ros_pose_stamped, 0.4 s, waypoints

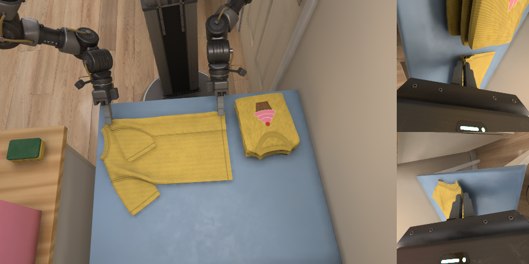R 315 -299 788, 70 -10 -71, -70 10 -71, 5. L 369 93 790, 70 -10 -71, 70 -9 70, 4. Camera 808 -74 1687, -39 7 -92, 22 98 -1
right_pose: {position: {x: 0.3147, y: -0.2989, z: 0.7882}, orientation: {x: -0.607, y: 0.696, z: -0.289, w: 0.251}}
right_gripper: {position: 0.0048}
left_pose: {position: {x: 0.3694, y: 0.0931, z: 0.7897}, orientation: {x: 0.696, y: 0.609, z: 0.250, w: 0.287}}
left_gripper: {position: 0.0045}

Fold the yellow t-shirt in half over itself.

right_pose: {position: {x: 0.3151, y: -0.2994, z: 0.7872}, orientation: {x: -0.607, y: 0.696, z: -0.288, w: 0.251}}
right_gripper: {position: 0.0168}
left_pose: {position: {x: 0.3691, y: 0.0929, z: 0.7893}, orientation: {x: 0.696, y: 0.610, z: 0.249, w: 0.286}}
left_gripper: {position: 0.0175}
